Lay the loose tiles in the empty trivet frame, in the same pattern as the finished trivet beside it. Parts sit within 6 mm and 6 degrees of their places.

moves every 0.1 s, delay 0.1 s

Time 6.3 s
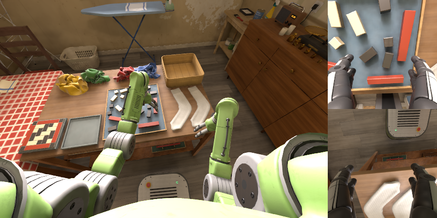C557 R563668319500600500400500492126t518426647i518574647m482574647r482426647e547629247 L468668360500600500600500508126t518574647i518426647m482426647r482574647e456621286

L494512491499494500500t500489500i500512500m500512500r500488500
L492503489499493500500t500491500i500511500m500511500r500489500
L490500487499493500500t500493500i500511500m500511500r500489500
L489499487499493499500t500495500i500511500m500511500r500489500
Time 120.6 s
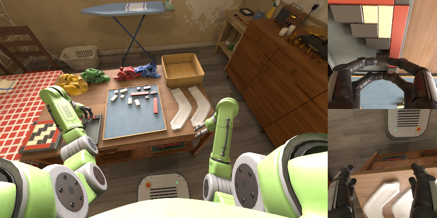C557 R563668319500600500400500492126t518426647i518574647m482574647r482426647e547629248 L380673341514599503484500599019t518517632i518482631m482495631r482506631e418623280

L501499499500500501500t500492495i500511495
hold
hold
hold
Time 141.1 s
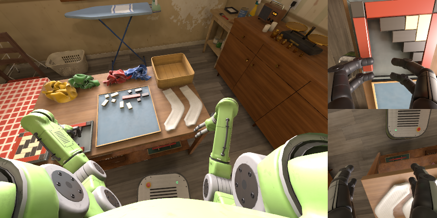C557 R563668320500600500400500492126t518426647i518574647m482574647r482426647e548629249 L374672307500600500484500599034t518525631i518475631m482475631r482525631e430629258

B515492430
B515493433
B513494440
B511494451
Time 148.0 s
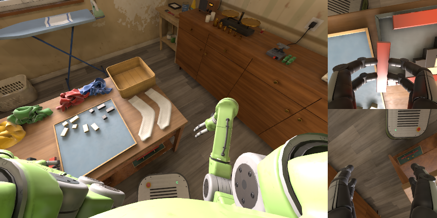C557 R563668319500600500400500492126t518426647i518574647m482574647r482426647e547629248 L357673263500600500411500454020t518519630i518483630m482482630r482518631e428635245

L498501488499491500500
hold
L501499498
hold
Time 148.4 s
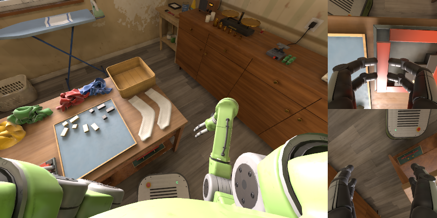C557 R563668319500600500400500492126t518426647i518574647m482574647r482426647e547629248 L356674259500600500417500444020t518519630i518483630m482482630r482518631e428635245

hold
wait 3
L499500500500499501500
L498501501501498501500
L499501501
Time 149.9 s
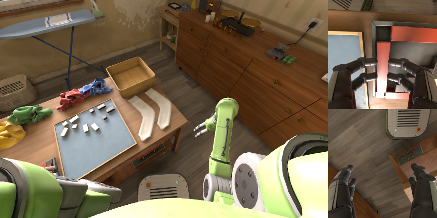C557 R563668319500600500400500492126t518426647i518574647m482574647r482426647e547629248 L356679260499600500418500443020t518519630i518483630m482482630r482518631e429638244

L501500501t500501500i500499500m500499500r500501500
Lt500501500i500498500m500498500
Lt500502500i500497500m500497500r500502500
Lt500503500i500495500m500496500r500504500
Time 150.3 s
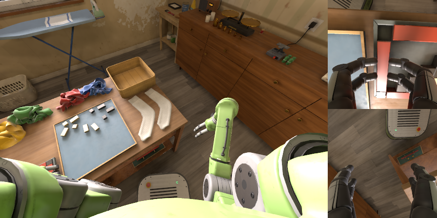C557 R563668319500600500400500492126t518426647i518574647m482574647r482426647e547629248 L356679261499600500418500443022t518520630i518482630m482481630r482519631e429638245

L501500499
hold
Lm500499500
L501498499t500502501i500498500m500498500r500502500
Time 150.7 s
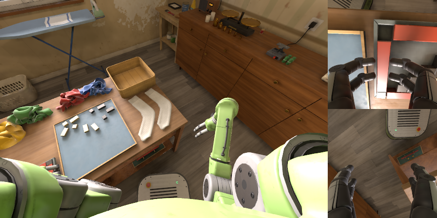C557 R563668319500600500400500492126t518426647i518574647m482574647r482426647e547629248 L356679261499600500418500443029t518523630i518477630m482478630r482522631e429638245

L501494500t500502501m500497500r500502500
L501490501r500502500
L501488507500498500500t500501500i500499500
L502488516500497501500
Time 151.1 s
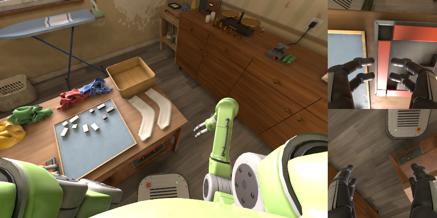C557 R563668319500600500400500492126t518426647i518574647m482574647r482426647e547629248 L357677261499600500418500443032t518524631i518476630m482476630r482524631e429637245

L504492528501495501500
L506497539502494501500
L506499547502494501500
L506499551502494501500
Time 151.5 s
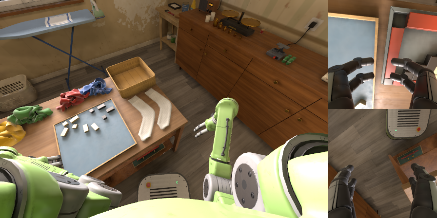C557 R563668319500600500400500492126t518426647i518574647m482574647r482426647e547629248 L358674275498600501423499437033t518525631i518475630m482475630r482525631e427637249

L507499553502493501500
L507499553502493501500
L507499554502494501500
L507499554503494501500
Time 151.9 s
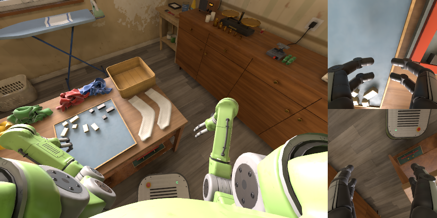C557 R563668319500600500400500492126t518426647i518574647m482574647r482426647e547629248 L360674295496600502428499430033t518525631i518475630m482475630r482525631e424637255

L507499553503493502500
L507498553502493502500
L507498553502494502500
L507499553503494501500
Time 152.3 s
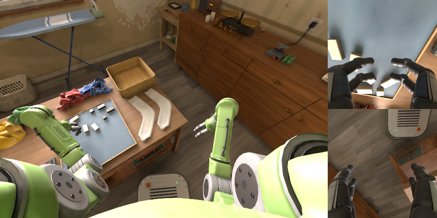C557 R563668319500600500400500492126t518426647i518574647m482574647r482426647e547629248 L363674318494600503436499423033t518525631i518475630m482475630r482525631e421635266

L507499553503494501500
L507498553502494502500
L507499553502493502500
L507500552503493502500
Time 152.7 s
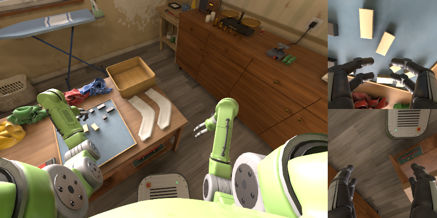C557 R563668319500600500400500492126t518426647i518574647m482574647r482426647e547629248 L366674341492600504443499418033t518525631i518475630m482475630r482525631e417629279

L506502546503494502500
L505504536502495502500
L503505524502496502500
L502504514502497501500
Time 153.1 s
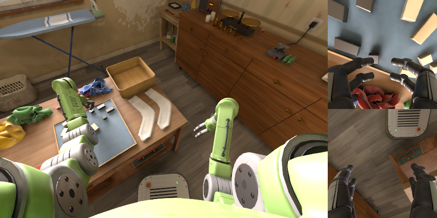C557 R563668319500600500400500492126t518426647i518574647m482574647r482426647e547629247 L368676361489599505451499413033t518525631i518475630m482475630r482525631e416619292

L501502506
hold
hold
hold
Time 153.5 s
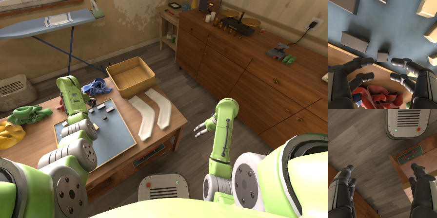C557 R563668319500600500400500492126t518426647i518574647m482574647r482426647e547629247 L369677365488599506453500412033t518525631i518475630m482475630r482525631e415617295

hold
L500502500501502501500
L500504501501505501500
L500505500500506500500
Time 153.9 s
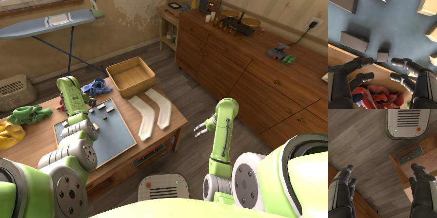C557 R563668319500600500400500492126t518426647i518574647m482574647r482426647e547629247 L368678366488599507451500413033t518525631i518475630m482475630r482525631e416617295

L500504500500504500500t500498500i500502500m500502500r500498500
L501505499t500497499i500503499m500503499r500496499
L501505499t500497500i500502500m500502500r500498500
L500504499t500496500i500504500m500505500r500495500
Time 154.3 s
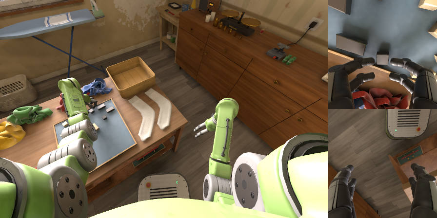C557 R563668319500600500400500492126t518426647i518574647m482574647r482426647e547629247 L368680366488599507447500415029t518523630i518477630m482477630r482523630e415617295

Li500504501
L501500499t500497500i500504500m500504500r500495500
Lt500497500i500505500m500505500r500495500
L501499499t500502500i500499500r500495500
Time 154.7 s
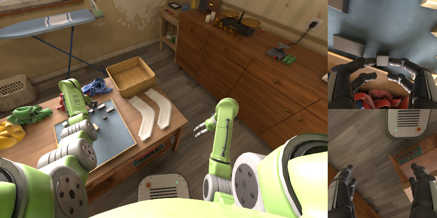C557 R563668319500600500400500492126t518426647i518574647m482574647r482426647e547629247 L368681366488599508447500415023t518519631i518481630m482481630r482518630e415617295

Li500499500m500504500r500495500
Lm500505500r500495500
Lr500495500
Lm500505500r500495500
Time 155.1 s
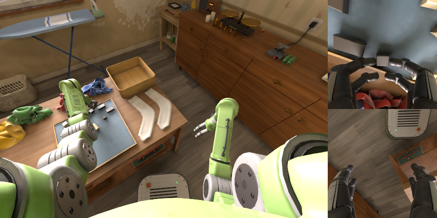C557 R563668319500600500400500492126t518426647i518574647m482574647r482426647e547629247 L368682366488599507447500415025t518521631i518480631m482486630r482512631e415618295

Lm500505500r500495500
Lm500505500r500495500
Lm500505500r500495500
Lm500505500r500497500
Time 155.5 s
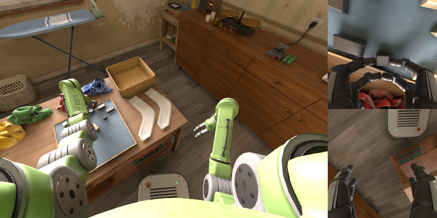C557 R563668319500600500400500492126t518426647i518574647m482574647r482426647e547629247 L368682366488599508447500415025t518521631i518480631m482492630r482507631e415618295

Lt500494499i500504499m500503498r500497498
Lt500495500i500502500m500503499r500498499
Lt500495500i500505500
Lt500497499i500503499m500504498r500496498
Lt500495497i500507496m500507495r500492495
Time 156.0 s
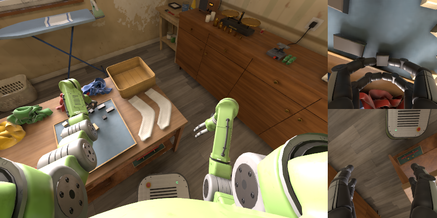C557 R563668319500600500400500492126t518426647i518574647m482574647r482426647e547629247 L368681366488599508447500415021t518518631i518481631m482493631r482506631e415618295

L501498499t500496498i500506497m500506497r500493496
L501492499m500506497
L501486498
L500479492500502500500t500494498i500507497m500508496r500492496
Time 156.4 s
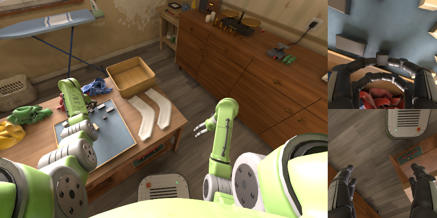C557 R563668319500600500400500492126t518426647i518574647m482574647r482426647e547629247 L368679366488599508447500415020t518517631i518481630m482494630r482505631e416618295

L500478482500503500500i500508497m500509496r500491496
L499484470500504500500t500493497i500509496m500510495r500490495
L499492459500505500500t500493496i500511495m500511494r500489494
L498497451500505500500
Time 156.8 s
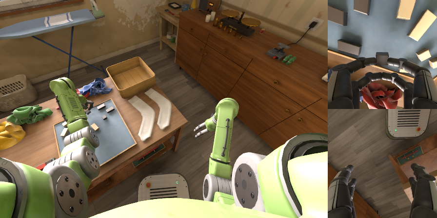C557 R563668319500600500400500492126t518426647i518574647m482574647r482426647e547629247 L368672357488599509443501418020t518517631i518481631m482494631r482505631e417622289

L498500447499505500500
L498500445499505500500
L498500445499505500500
L498500444499505499500
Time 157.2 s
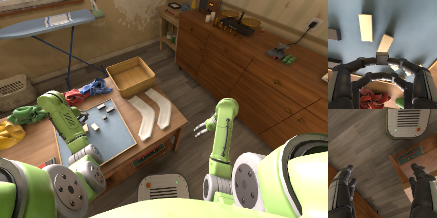C557 R563668319500600500400500492126t518426647i518574647m482574647r482426647e547629248 L367672335489599511437501422020t518517631i518481631m482494631r482505631e421633274

L498500444499506499500
L498500445499506500500
L498500445499505500500
L498500445499505500500
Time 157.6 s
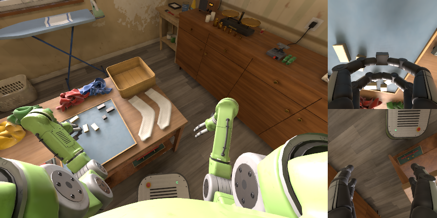C557 R563668319500600500400500492126t518426647i518574647m482574647r482426647e547629248 L366672311490599512431501428020t518517631i518481631m482494631r482505631e426638260

L498500444498505500500
L498500444498505500500t500492496i500512495m500512494r500488493
L497500444499505500500
L497501444499505500500
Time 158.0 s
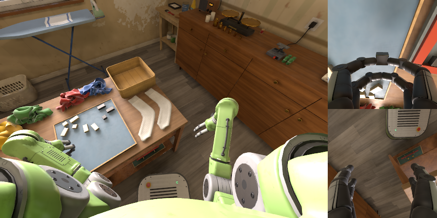C557 R563668319500600500400500492126t518426647i518574647m482574647r482426647e547629248 L365672288490599512425501433020t518517631i518481631m482494631r482505632e433640249

L498501444499506499500
L498500445499506500500
L498500446499505500500
L499501452499505500500
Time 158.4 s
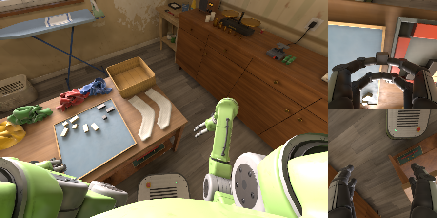C557 R563668319500600500400500492126t518426647i518574647m482574647r482426647e547629248 L364672265491599513420501440019t518517631i518481631m482494631r482505632e438640243

L499502461499504500500
L499502473499503500500
L499501483499503500500
L500501491
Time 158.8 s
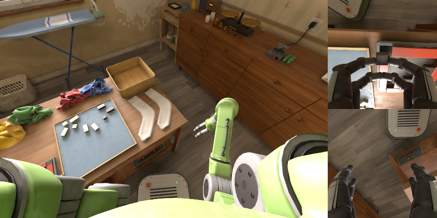C557 R563668319500600500400500492126t518426647i518574647m482574647r482426647e547629248 L364673251492599513417501444019t518517631i518481631m482494631r482505632e440639241

hold
hold
hold
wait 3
L499500499
